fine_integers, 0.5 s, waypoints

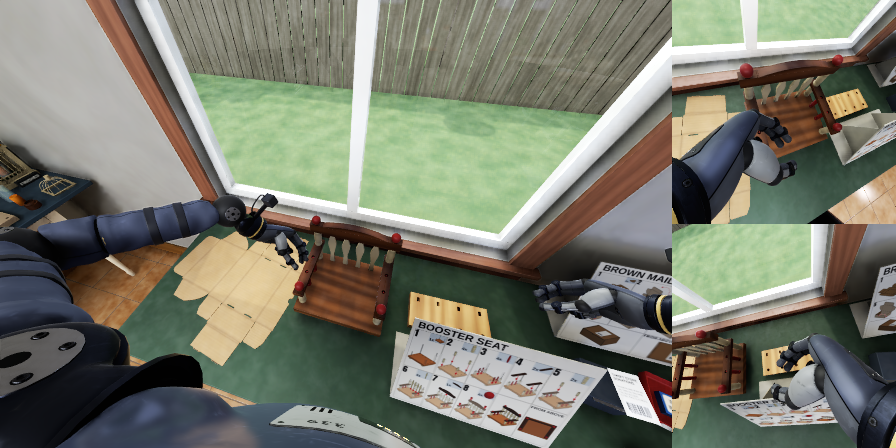R 421 -362 404, -10 75 -65, 82 -32 -48, 28, tips 15 26 124, 24 68 125, 7 69 125, -10 40 66, -21 39 60. L 421 200 334, -45 -61 -65, -87 13 48, 27, tips 15 -25 124, 24 -68 125, 6 -68 125, -10 -40 66, -22 -39 59. Base. Head 14 49. Camera 125 19 877, 63 16 -76, 25 -97 0
42086,-36228,40383,-20286,-11158,-3881,2761,1490,2550,12417,2350,6768,12494,653,6854,12549,-977,4042,6582,-2101,3877,5995,42076,20021,33389,16525,-15738,1326,2745,1485,-2545,12420,2370,-6772,12500,620,-6808,12532,-975,-4009,6573,-2164,-3893,5927,0,0,0,2509,8609

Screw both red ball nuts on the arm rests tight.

42036,-34937,43044,-19386,-13446,-3723,4176,1490,1850,12417,2350,7568,12494,653,7554,12549,-981,4049,6558,-2076,3870,6001,42073,20470,31157,18264,-16585,1092,4110,1485,-1845,12420,2370,-7472,12500,620,-7508,12532,-978,-4000,6573,-2116,-3905,5846,-1,0,-1,2526,8608
